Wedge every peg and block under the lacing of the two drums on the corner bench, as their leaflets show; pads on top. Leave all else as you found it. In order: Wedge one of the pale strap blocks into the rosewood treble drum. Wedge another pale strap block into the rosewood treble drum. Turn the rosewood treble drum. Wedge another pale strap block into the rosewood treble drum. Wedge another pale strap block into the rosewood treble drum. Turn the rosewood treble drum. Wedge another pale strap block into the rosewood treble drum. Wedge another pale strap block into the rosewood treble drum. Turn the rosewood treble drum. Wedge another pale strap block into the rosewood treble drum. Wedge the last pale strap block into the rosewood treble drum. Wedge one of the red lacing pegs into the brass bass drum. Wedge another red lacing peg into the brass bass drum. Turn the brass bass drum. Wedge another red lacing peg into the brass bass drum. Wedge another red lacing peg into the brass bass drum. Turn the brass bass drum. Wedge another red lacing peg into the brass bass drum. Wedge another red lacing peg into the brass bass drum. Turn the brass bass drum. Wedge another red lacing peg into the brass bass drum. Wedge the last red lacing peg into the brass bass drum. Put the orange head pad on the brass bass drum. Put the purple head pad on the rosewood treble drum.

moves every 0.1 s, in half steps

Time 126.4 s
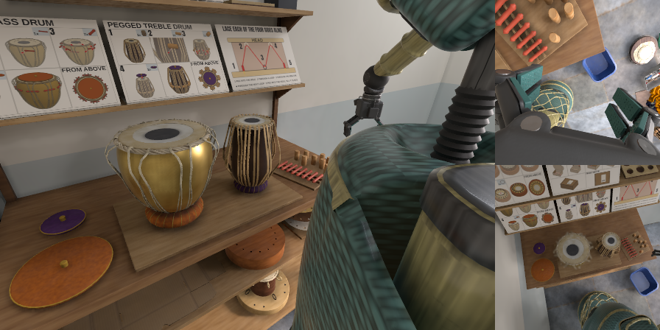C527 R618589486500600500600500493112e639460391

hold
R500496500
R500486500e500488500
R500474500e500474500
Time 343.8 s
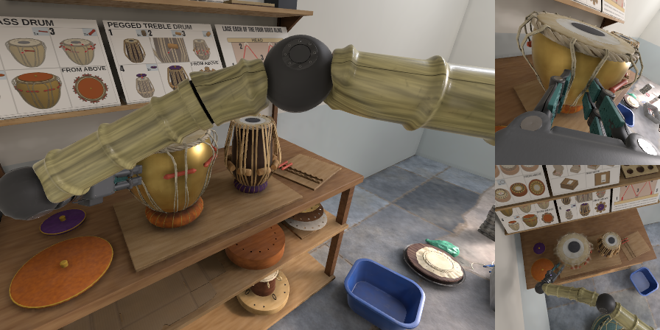C527 R425579389526535590596500472031e521514355

R517500496500488500500
R534500494499476497500
R550500493500466496500
R555500495498464495500
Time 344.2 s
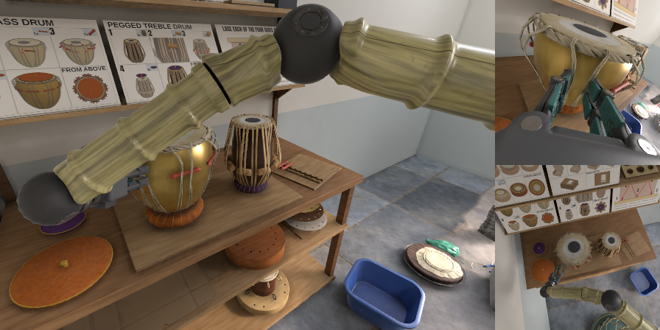C527 R431579387511534593599501488032e526501364

R556500497498466493500
R557502502499466491500
R558502505501466492500
R559502509501466492500
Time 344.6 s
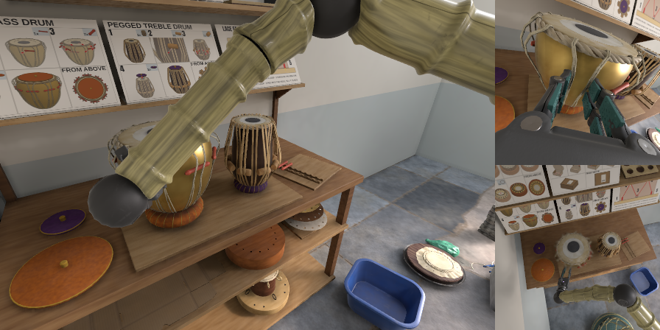C527 R443580387484534593598498517032e537485375

R558502515503466493500
R555502518503466493500e554456550
R554502522502466494500
R554502527502466494500
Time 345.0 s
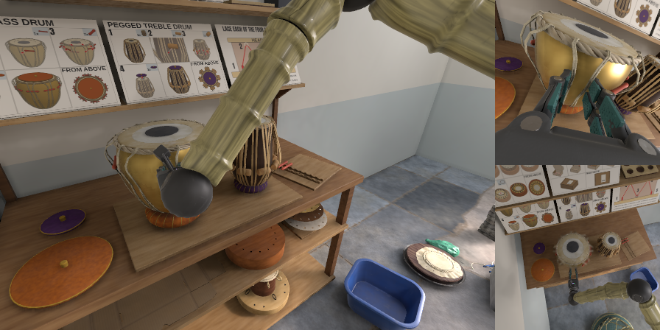C527 R453580390463534586591496541032e549474387

R551502530502464494500
R548502533502466494500
R548502537503466497500
R546502543503464497500e579482563
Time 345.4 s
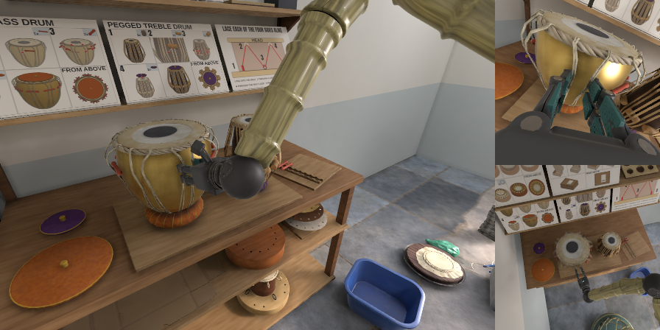C527 R465580396438534570573495568032e565467399

R543500546503464497500e584490566
R539500549503466497500e589494565
R536500552503466499500
R533502555503464499500
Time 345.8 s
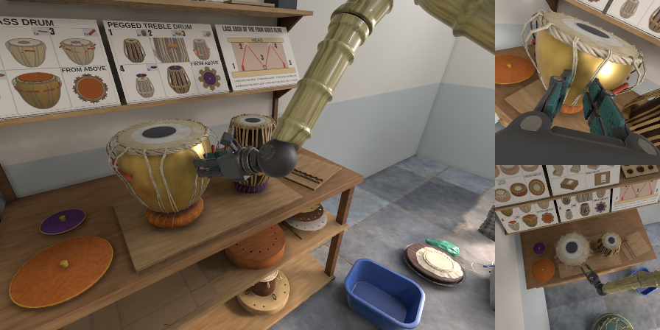C527 R473580406420534550551495586032e585466414

R528502557503464499500
R523500558504464500500
R518500554504468500500
R517502547504476500500
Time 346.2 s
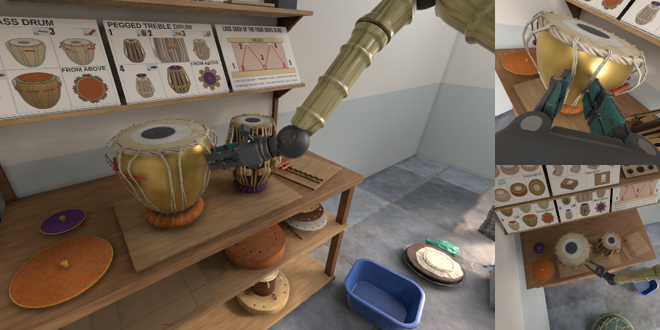C527 R479580416410534526526495597032e608471428

R510502531504488500500
R504500517
hold
hold
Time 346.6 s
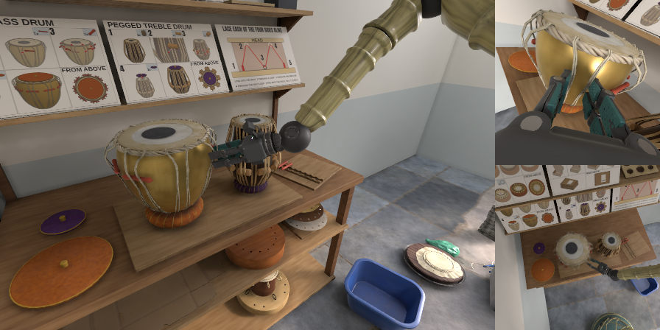C527 R480580420408534520519495598032e615474432

hold
hold
R498498506
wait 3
R499500504
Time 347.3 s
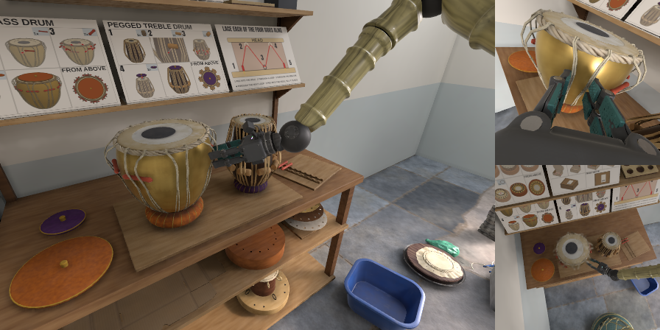C527 R480580420408534520519495598032e615474431

hold
hold
R499500504504500500524
hold
hold
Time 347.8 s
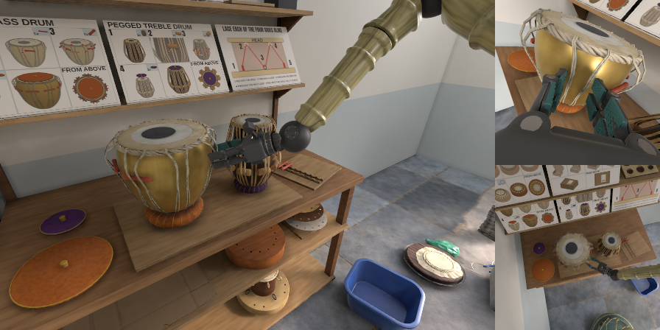C527 R480580420408534520519493598054e615474431

R500498500502502501500
R503496499
R522490493
R547484490
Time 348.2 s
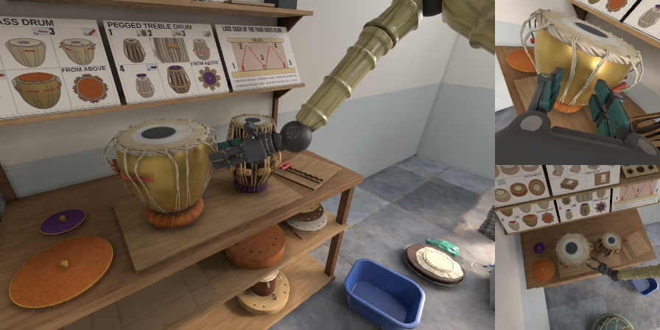C527 R481579420408534521520493598056e616473431

R566478488501500498500e566484507
R577482493502498494500e575480504
R585502512506498489500
R587520530509496482466
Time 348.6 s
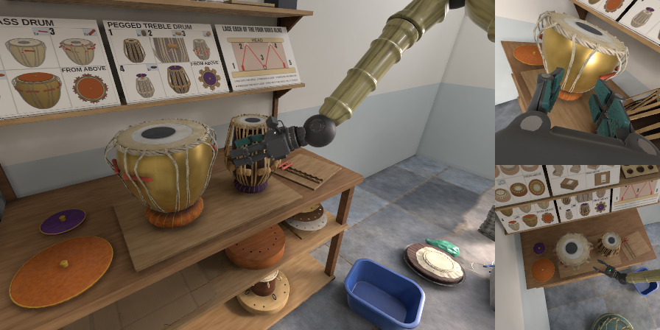C527 R499577420410537521519490598056e631469432

R587530541511496476500
R587534547514496475500
R587536552514496473500
R584536555515494471500
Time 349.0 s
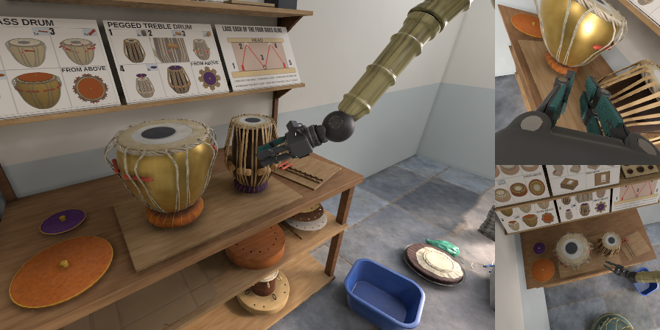C527 R516583429415549522514479597022e641461428

R579538557515492471500e511464476
R578540561516492470500e500466477
R576542566518492468500e486468475
R569542568518490468500
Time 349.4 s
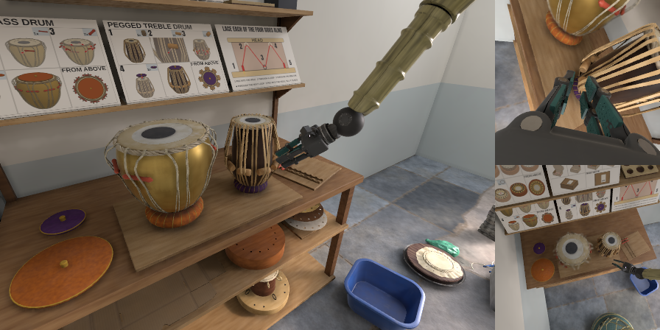C527 R535592443427564524500465594022e643455424

R562544574517488466500
R555544580517486466500
R548546584517486466500
R538548587516484468500
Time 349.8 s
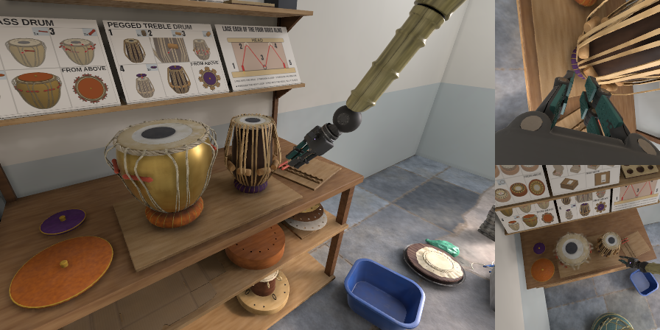C527 R547602460442577526481456588022e636454423

R526548591518482468500
R516548594516480470500
R506546594515478471500
R501546596517478472500
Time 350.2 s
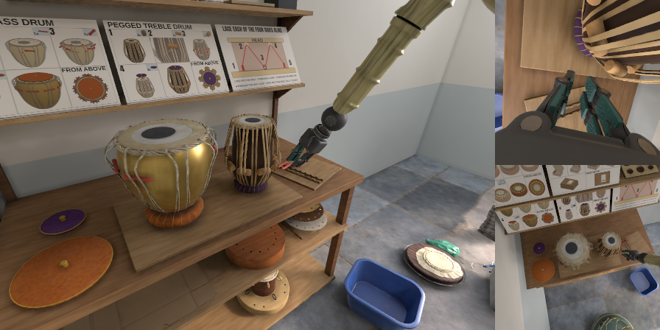C527 R551613480455585527458453578022e628461427

R489544592516476474500
R480540589514476475500
R482532577511480481500
R487524557509486486500
